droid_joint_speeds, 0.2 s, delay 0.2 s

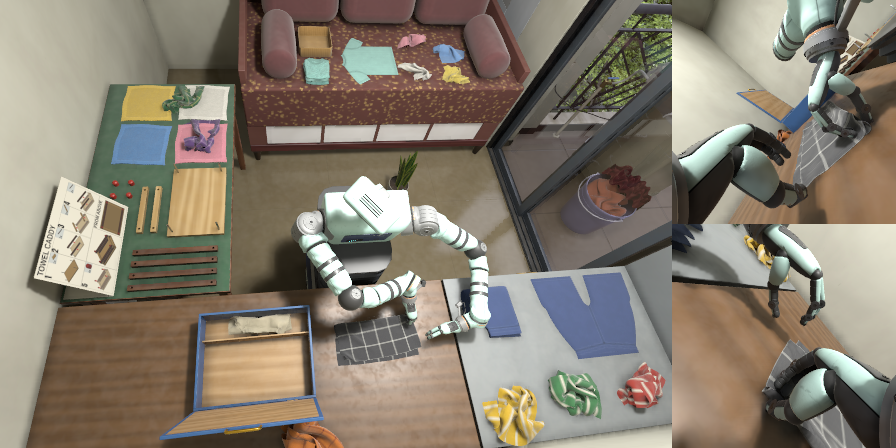R joints 104 -2 -94 87 80 -101 146, 399 191 13, 2 0 -100, 100 10 2, 16, tips 13 25 105, 18 54 105, 3 53 105. L joints 23 62 -13 94 150 -69 -60, 489 263 54, 15 -54 -83, -23 79 -56, 36, tips 13 -15 105, 18 -64 105, 3 -64 106. Torso joints 161. Base. Camera 720 -303 1580, -44 13 -89, 10 99 9

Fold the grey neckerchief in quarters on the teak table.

[-0.01, 0.00, 0.00, -0.03, -0.02, 0.02, -0.03, 1.00, 0.000, 0.009, 0.000, 0.000, -0.013, 0.001, 0.000, -0.014, 0.000, 0.00, 0.00, 0.00, 0.00, 0.00, 0.00, 0.00, 0.54, 0.000, 0.000, 0.000, 0.000, 0.000, 0.000, 0.000, 0.000, 0.000, 0.000, 0.000, 0.000, 0.00]
